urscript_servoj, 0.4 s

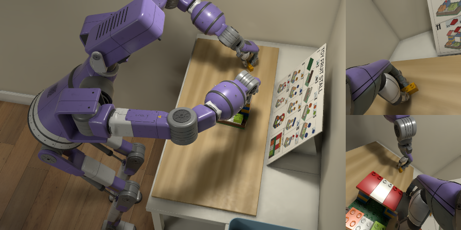R joints 126 11 -98 64 112 -51 -29, 605 91 119, 4 -2 -100, 25 97 -1, 27, tips 17 18 108, 17 75 107, 7 45 62, -10 43 56. L joints 133 54 -124 89 57 -56 85, 617 363 34, 0 0 -100, -83 -55 0, 10, tips 14 -34 124, 23 -58 126, 5 -59 125, -10 -43 55. Torso joints 355. Base. Camera 507 -1076 1498, -10 61 -79, 99 10 -5
servoj([2.1981, 0.1848, -1.7191, 1.1225, 1.9479, -0.8889, -0.5021]) # right
rq_move(183) # right
set_thumb([0.017, 0.018, 0.108]) # right
set_index([0.017, 0.075, 0.107]) # right
set_middle([0.007, 0.045, 0.062]) # right
set_ring([-0.010, 0.043, 0.056]) # right
servoj([2.3259, 0.9389, -2.1647, 1.5501, 0.9967, -0.9765, 1.4922]) # left
rq_move(229) # left
set_thumb([0.014, -0.034, 0.124]) # left
set_index([0.023, -0.058, 0.126]) # left
set_middle([0.005, -0.059, 0.125]) # left
set_ring([-0.010, -0.043, 0.055]) # left
set_torso([0.355])
set_base([0.000, 0.000, 0.0000])

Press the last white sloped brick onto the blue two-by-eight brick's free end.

servoj([2.1833, 0.1822, -1.7208, 1.1170, 1.9424, -0.8822, -0.5080]) # right
rq_move(223) # right
set_thumb([0.017, 0.031, 0.103]) # right
set_index([0.018, 0.064, 0.105]) # right
servoj([2.3244, 0.9374, -2.1641, 1.5463, 0.9985, -0.9744, 1.4908]) # left
rq_move(255) # left
set_thumb([0.018, -0.061, 0.113]) # left
set_index([0.020, -0.041, 0.119]) # left
set_middle([0.006, -0.049, 0.120]) # left
set_ring([-0.010, -0.042, 0.056]) # left
